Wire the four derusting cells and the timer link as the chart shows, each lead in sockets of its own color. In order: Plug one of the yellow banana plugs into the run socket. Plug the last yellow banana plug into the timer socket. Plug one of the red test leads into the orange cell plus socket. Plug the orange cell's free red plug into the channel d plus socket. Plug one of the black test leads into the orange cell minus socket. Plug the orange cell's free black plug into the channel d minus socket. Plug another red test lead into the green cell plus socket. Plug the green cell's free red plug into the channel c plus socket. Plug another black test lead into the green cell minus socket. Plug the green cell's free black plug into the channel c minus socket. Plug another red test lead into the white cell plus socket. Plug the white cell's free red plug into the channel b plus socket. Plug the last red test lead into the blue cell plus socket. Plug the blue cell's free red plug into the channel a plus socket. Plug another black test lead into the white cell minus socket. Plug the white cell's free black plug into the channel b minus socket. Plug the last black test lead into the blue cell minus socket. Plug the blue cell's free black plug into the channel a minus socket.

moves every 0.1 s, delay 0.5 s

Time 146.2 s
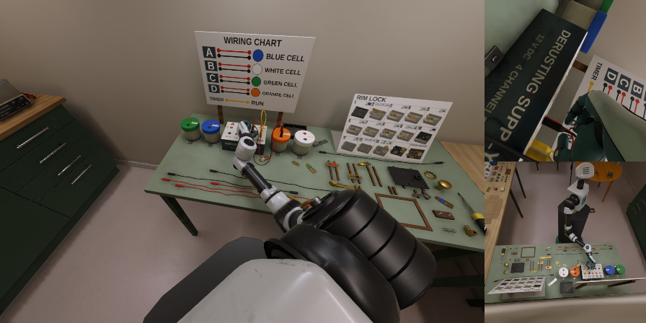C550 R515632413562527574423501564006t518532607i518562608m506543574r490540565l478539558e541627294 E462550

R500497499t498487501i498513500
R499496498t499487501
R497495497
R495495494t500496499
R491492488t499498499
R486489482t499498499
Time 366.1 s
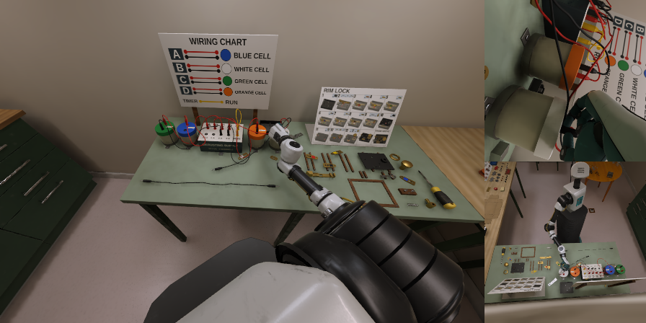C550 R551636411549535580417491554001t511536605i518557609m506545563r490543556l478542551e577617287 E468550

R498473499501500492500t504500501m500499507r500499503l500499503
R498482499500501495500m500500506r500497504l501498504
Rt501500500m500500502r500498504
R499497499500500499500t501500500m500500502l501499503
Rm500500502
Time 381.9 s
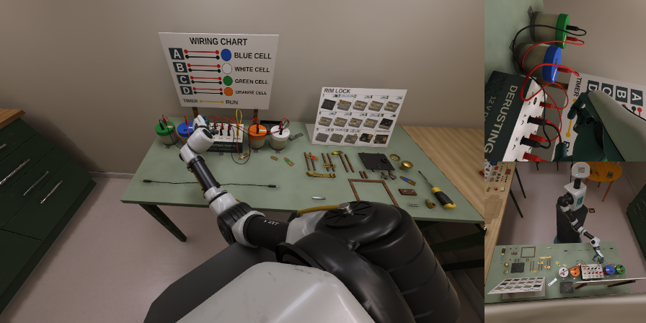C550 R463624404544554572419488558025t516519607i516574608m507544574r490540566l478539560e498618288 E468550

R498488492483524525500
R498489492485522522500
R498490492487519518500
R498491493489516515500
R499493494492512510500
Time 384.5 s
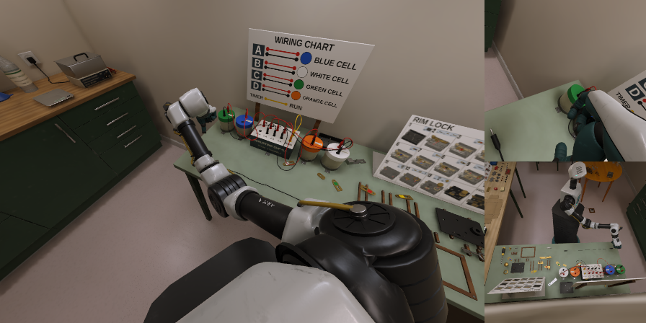C550 R460617396501600507498493600025t517519607i516574608m507544574r490540566l478539560e492603303 E468550

hold
hold
E494500
E474500
E443500
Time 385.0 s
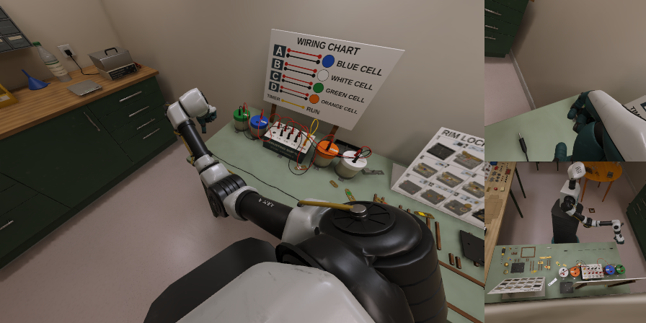C550 R460617396502600507498493600025t517519607i516574608m507544575r490540566l478539560e491603303 E468550

E415500
E403500
E414500
E443500
hold
hold
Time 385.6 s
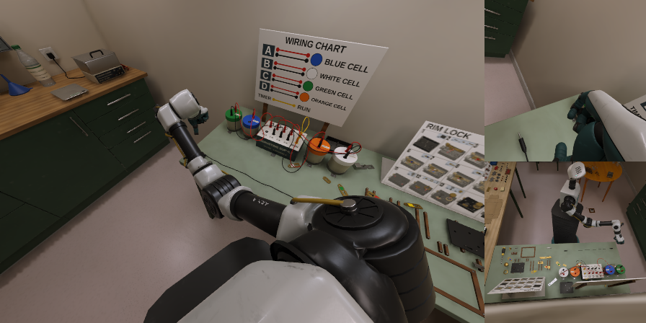C550 R446617392501600507489493599025t517519607i516574608m507544575r490540566l478539560e485603302 E463550

hold
hold
hold
hold
R501507499499504501500
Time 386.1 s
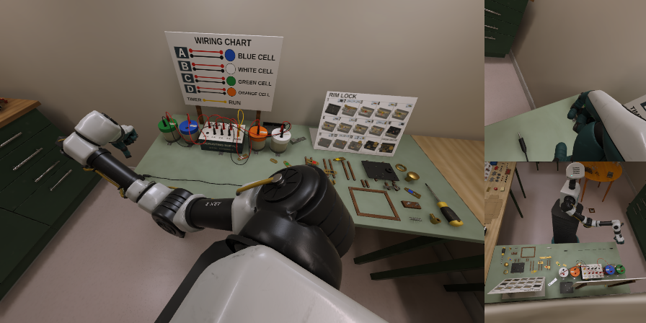C550 R388617359498600507452493588025t517519607i516574608m507544575r490540566l478539560e459603290 E441550

R503518500498508503500
R504530500496512505500
R505537501496514507500
R506544501495516509500
R508549501495517510500
R508548501495517510500
R507544500495516510500
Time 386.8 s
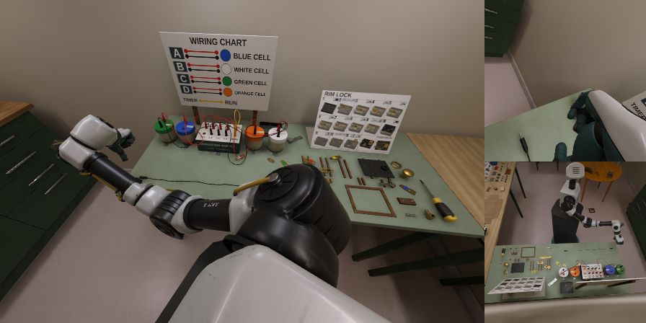C550 R387620358497600506455493589025t517519607i516574608m507544575r490540566l478539560e459604289 E440550

R506536500496513510500
R505529499497510508500
R503517499499506505500
hold
hold
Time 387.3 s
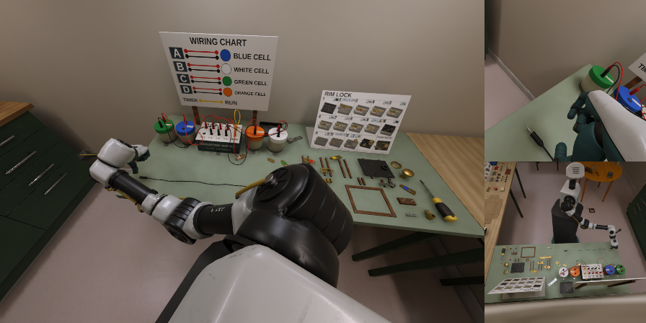C550 R389641358483599500481497598025t516519607i516574608m507544575r490540566l478539560e466612288 E440550

hold
hold
R501498499
R498502499t500505500i500495500
R492510499
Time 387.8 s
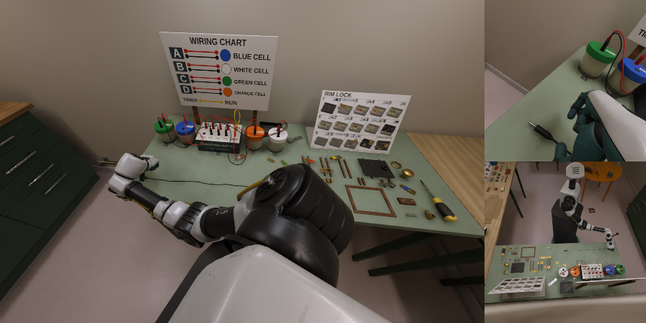C550 R390654359473596499495500600025t516519607i516574608m507544575r490540566l478539560e470616287 E440550

R486516498i501495500
R484519497499500500500i501495500
R487518498t501502500
R493517499t501502500i500497500
R499512499t501503500
R501507499t500501500
R501502499t500503498i501495498m500500499l501500499
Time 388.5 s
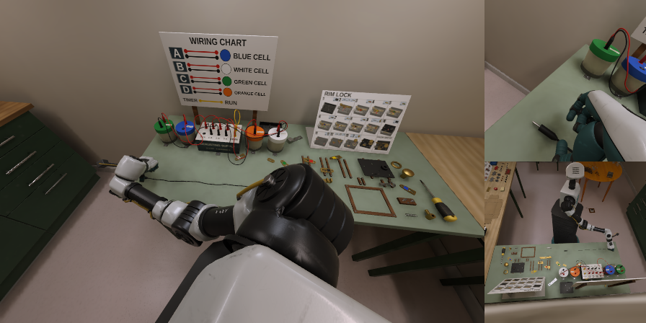C550 R388657359473596499495500600019t517523607i517570608m507544575r490540566l478539560e468614288 E440550

R500500499t500502500i500499500m499500500l501500500
Rt500504499i500496499m500500499l500500499
Rt500500501i499502501m500500501l500500501
hold
hold
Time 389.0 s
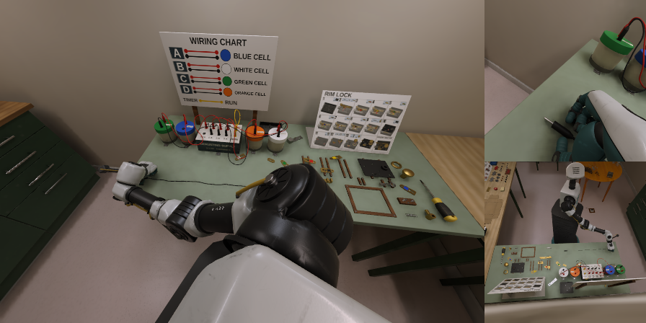C550 R384665358473596498495501600013t518527607i517566608m507544575r490540566l478539560e466611289 E440550

Ri500501500
Rt500505500i500495500m500500499
hold
hold
Ri501495500
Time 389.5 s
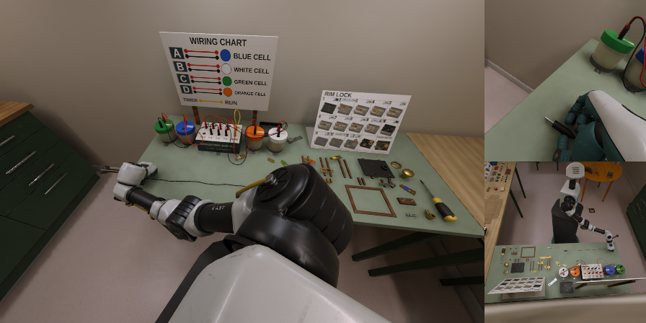C550 R384665358473596498495500600010t517529606i518564608m506544575r490540566l479539560e465611289 E440550

Rt500501500i501495500
Rt500502500i501495500
Rt500500499i500498499l500500499
Rt501507495i501493495m500500498r500500498l500501498
Rt502513492i502488492m500500497r500500497l501500497
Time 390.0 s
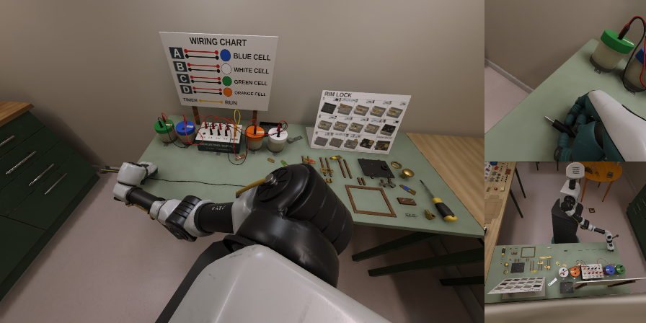C550 R384665358473596498495500600004t517533607i518560608m506544574r490540566l479539560e465611289 E440550

Rt502516491i503486491m500500497l501501497
Ri502485492m500500497r500500497
R501494499t503515492m500500497r500500497l501500498
R501491499m500500497l500500498
R500488498i502486491m500500497r500500497l500500498
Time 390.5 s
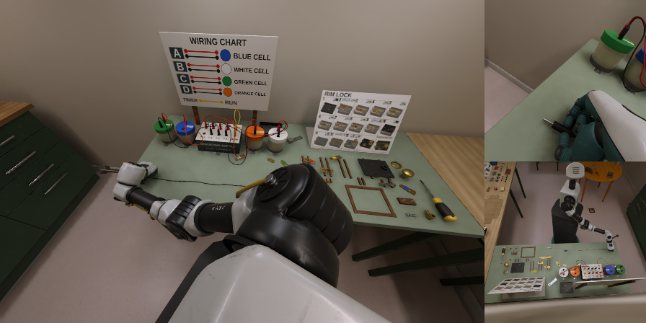C550 R384665358473596498495500600000t517534605i519556607m507544573r490540565l478539559e465611289 E440550

R500487498
R500485498m500500497r500501497l500501498
R501485499
R501489499i502485490m500500497l500501498
R501494499
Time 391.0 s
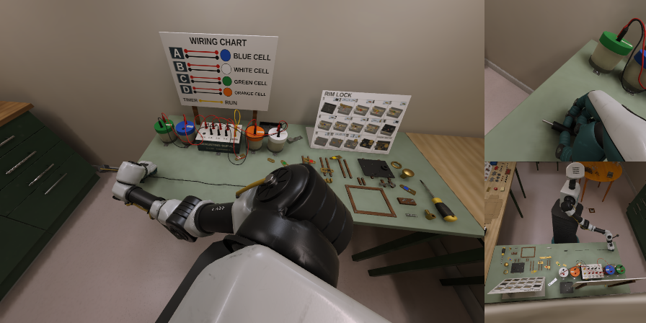C550 R384664359473596498495500600000t517535605i519555607m507544568r490540561l479540555e466611289 E440550

Rt502515493m500501498r499501499l500501498
hold
hold
R500490498500500501500r500502499
R500482499
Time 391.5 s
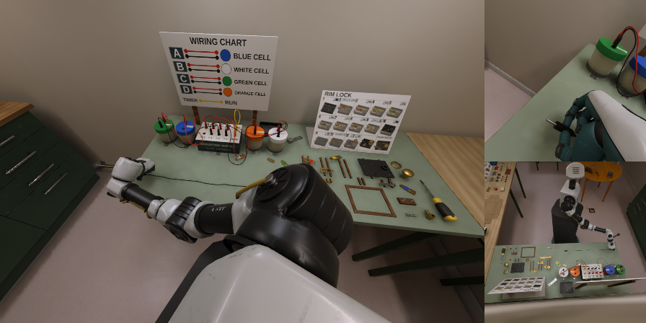C550 R384659358473596498495500600000t518536605i520555608m507544564r490541557l478541552e465612289 E440550

R502475503503497498500
R506475509507493493500
R511477519513488489500
R515480527517485485500
R520479535520482481500
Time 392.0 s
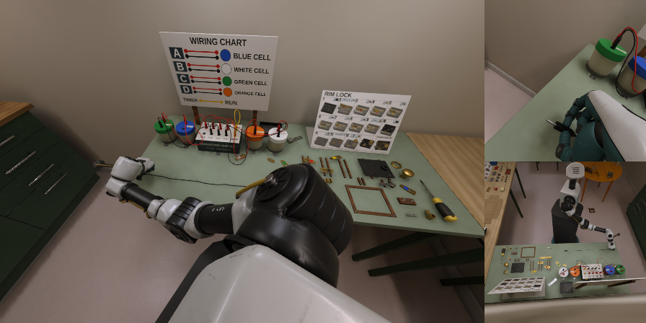C550 R384657358472596498495501600000t517536605i520555608m507545563r490542556l478542551e466612288 E440550

R524475540522481477500
R527471545524480475500
R528472546525480474500
R530472548525481472500
R530473547524482471500
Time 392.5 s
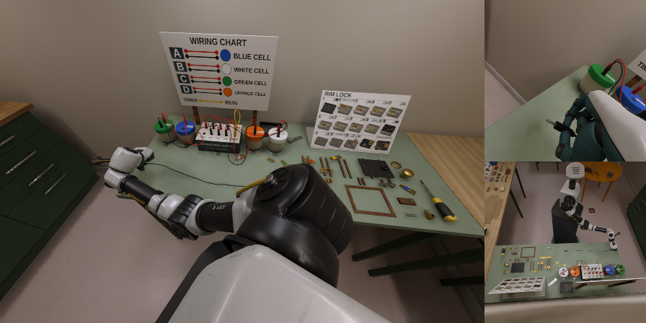C550 R389647367487598512478486597000t517536605i520555608m507545563r490543556l478542551e466612290 E440550

R530472546523483470500
R530473544523484470500
R530474542522485471500
R528477538519487472500
R524479533516489475500t504515493i503485489
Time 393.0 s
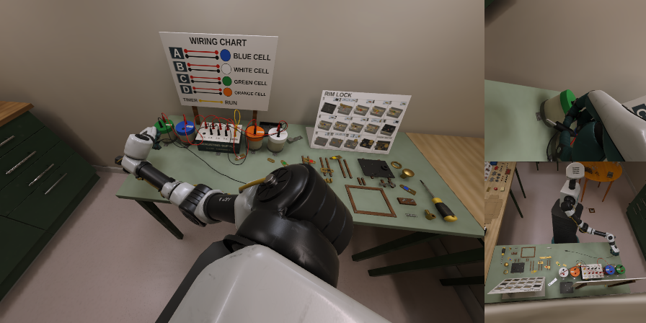C550 R403634391518585549440470574000t517536605i520555608m507545563r490543556l478542551e471612299 E440550

R520482528514491478500
R516485522512492483500
R514488516510494486500
R509491509506496492500
hold
